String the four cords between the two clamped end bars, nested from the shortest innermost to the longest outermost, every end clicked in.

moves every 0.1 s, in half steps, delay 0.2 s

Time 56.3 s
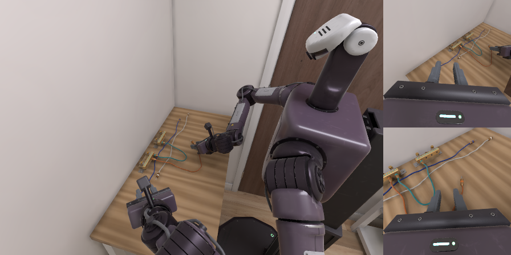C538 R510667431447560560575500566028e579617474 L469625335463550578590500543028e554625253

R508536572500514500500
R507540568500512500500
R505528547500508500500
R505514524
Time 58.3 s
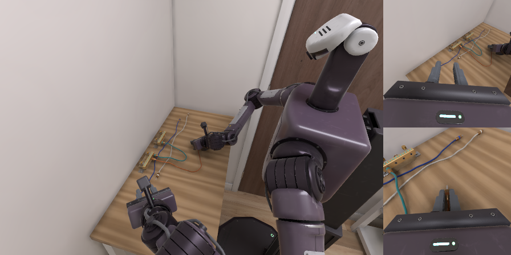C538 R508680451454561565582500558009e591624477 L469625335463550578590500543028e554625253

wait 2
R502476499
R500454500500498500500e500490506
R487446499500488500500
R473452496500478500500
R463468493500470500500
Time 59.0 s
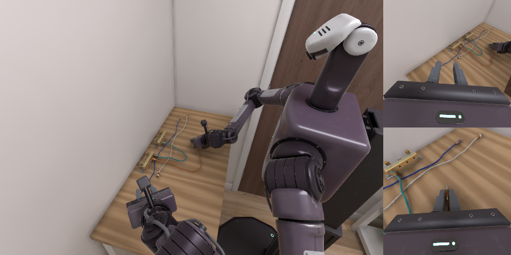C538 R507674451453561564580500560009e592623478 L469625335463550578590500543028e554626253

R456486491498464501500
R453494490498462501500
R456496491501464502500
R457496493501464502500
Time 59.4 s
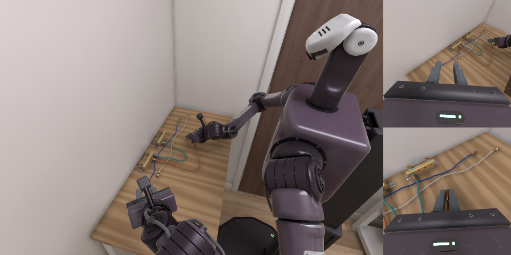C538 R498668449440562550564500577009e604636472 L469625335463550578590500543028e554626253

R455496494500462500500e540576416
R455498496500462500500e521564415
R455504496498466501500
R451520500498474501500
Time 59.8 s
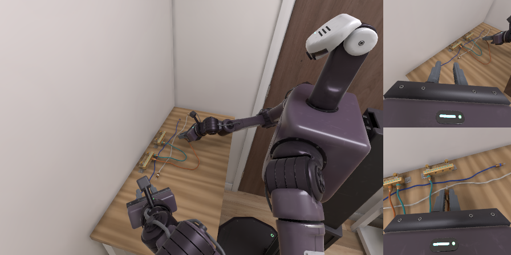C538 R488667447428562532541499591009e611651456 L469625335463550578590500543028e554625253

R446534506498484501500
R452532508
R466526507500498500500
R486512503
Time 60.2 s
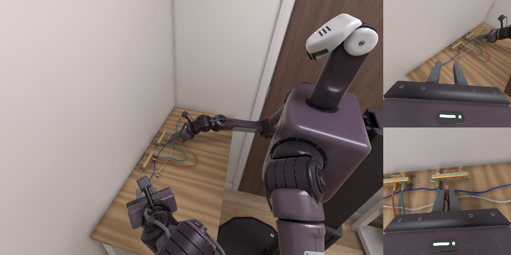C538 R476673448424562519525500597009e605654451 L469625335463550578590500543028e554625253

R498502501
hold
hold
R493498505e490502491
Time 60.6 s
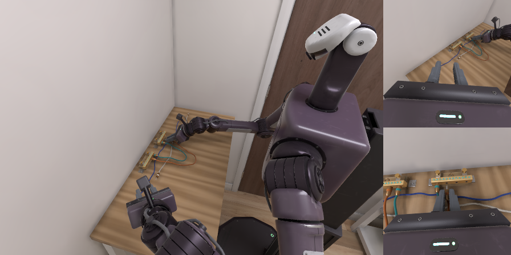C538 R473675449424562519525500597009e603653451 L469625335463550578590500543028e554626253

R485498506498500501500
R489498504491500504500
R495498504483500506500
R495498504477500507500
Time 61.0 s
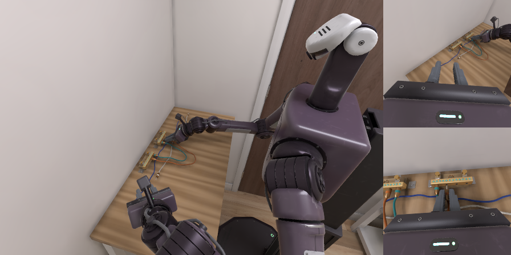C538 R470675449424562518525501597009e602654449 L469625335463550578590500543028e554625253

R491498505475502508500
R489498504475502508500
R489496504481500505500
R491496504502500499500
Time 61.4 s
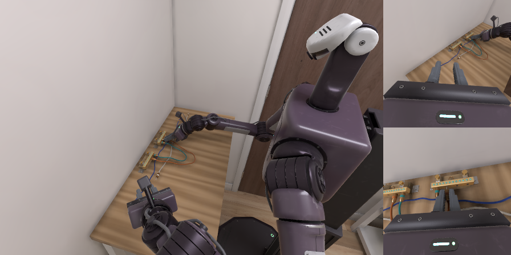C538 R469675450421561508524519595009e601656444 L470624335463550578590500543028e554625253

R491496504524502495500e489492515
R491496504535500495500e490488523
R490496502535498495500
R490496502534500493500
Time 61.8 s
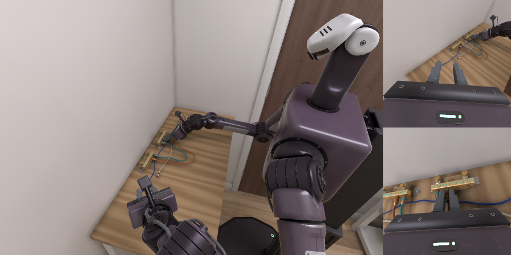C538 R468675450423562512525512596009e599655446 L470624335463550578590500543028e554625253

R490496502534500493500
R492496501535498495500
R494496500530498495500
R494496502506498500500e488484518
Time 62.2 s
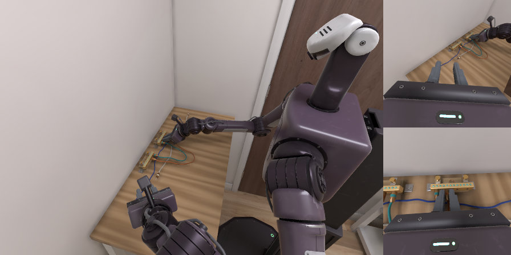C538 R467675450427562528525486596009e595649455 L469625335463550578590500543028e554625253

R493496503479498508500
R493496503468500510500
R493496503468500510500
R493496503479500508500
